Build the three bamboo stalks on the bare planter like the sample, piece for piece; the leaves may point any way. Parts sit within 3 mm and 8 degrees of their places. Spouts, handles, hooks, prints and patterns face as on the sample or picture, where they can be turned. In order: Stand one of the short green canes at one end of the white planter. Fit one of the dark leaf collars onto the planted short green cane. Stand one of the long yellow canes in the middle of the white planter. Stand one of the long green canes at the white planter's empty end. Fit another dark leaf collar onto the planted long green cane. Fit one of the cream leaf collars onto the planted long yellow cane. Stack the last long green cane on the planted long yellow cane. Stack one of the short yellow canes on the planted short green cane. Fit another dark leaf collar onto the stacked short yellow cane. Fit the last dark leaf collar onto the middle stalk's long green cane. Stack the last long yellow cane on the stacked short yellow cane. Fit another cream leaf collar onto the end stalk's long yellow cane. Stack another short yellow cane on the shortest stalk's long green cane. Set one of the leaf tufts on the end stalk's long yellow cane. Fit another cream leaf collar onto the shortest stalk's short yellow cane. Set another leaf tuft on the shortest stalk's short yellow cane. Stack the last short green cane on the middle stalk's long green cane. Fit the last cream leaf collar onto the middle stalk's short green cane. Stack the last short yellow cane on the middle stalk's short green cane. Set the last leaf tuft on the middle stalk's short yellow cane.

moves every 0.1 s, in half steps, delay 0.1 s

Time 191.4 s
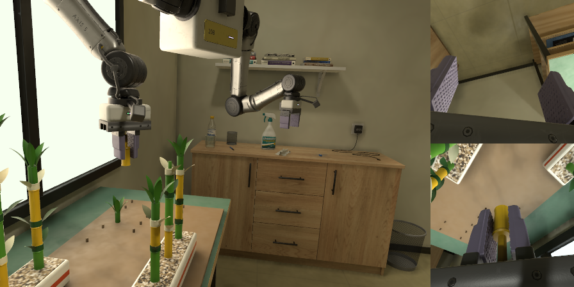C510 R459540406500600500424500435017e404435420 L582540560500600500440500420094e530522618

R591454487
R584462486
R563486491499498498500
R537510496
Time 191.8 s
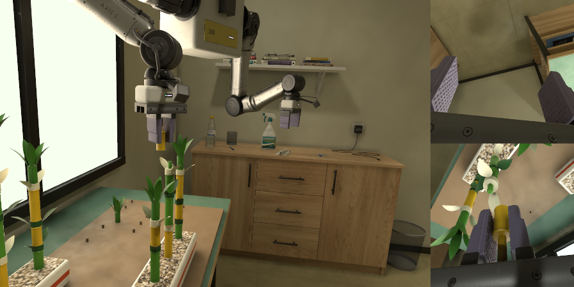C510 R477532403500600500425500434017e411438415 L582540560500600500440500420094e530522618

R515514499
hold
hold
hold
hold
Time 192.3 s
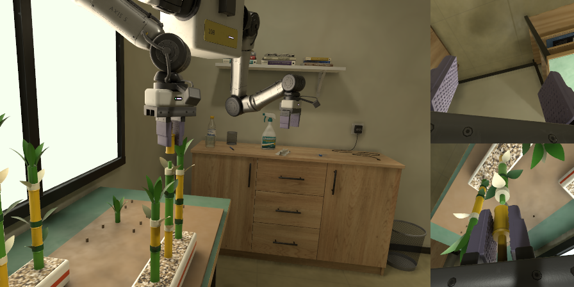C510 R479534403500600500425500434017e413439414 L582540560500600500440500420094e530522618

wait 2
R500514500
R499526498501500502500
R502526499
R502520499
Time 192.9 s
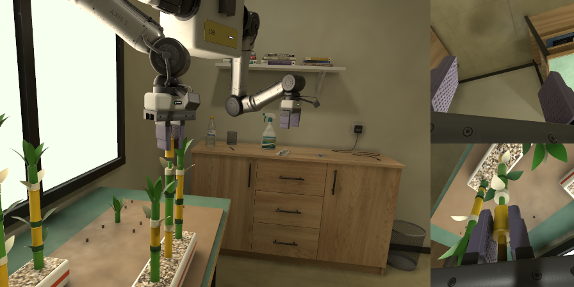C510 R478538403500600500425500434017e416441413 L582540560500600500440500420094e530522618

R498520501
R498522501
R499524503
R497524504
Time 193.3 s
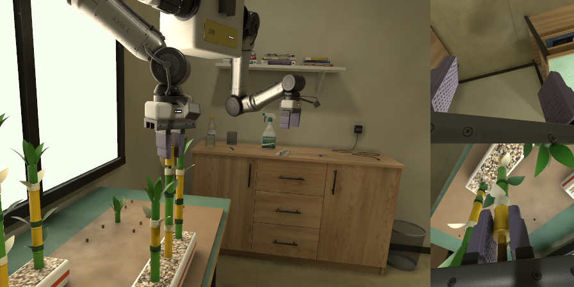C510 R479541403500600500425500434017e417443413 L582540560500600500440500420094e530522618

hold
hold
hold
R499506503
R501502502500500500511
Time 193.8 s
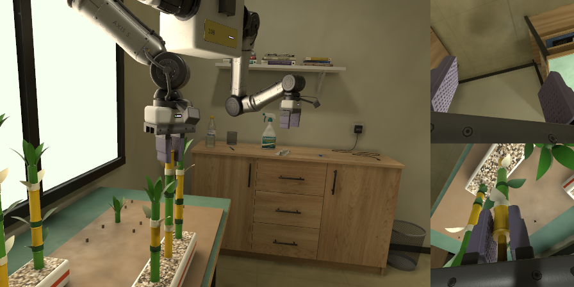C510 R478543403500600500425500434017e418443412 L582540560500600500440500420094e530522618

hold
R500502500
hold
hold
hold
